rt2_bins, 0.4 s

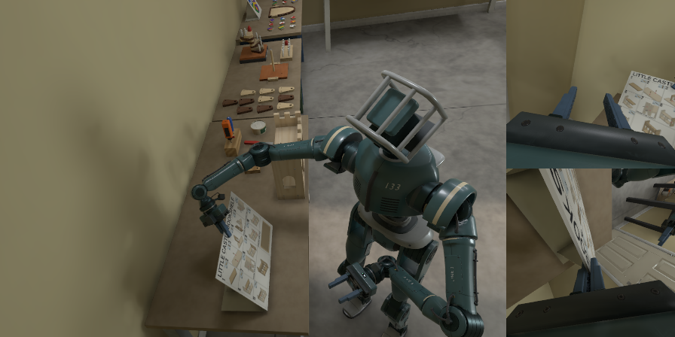R 538 -373 255, -3 62 -78, -63 60 50, 3. L 405 79 235, 97 -25 6, -25 -97 0, 50. Base. Camera 828 466 1386, -36 -64 -68, -77 62 -17

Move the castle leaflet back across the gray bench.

0 128 128 120 128 127 128 156 128 128 128 128 128 128 139 128 128 128
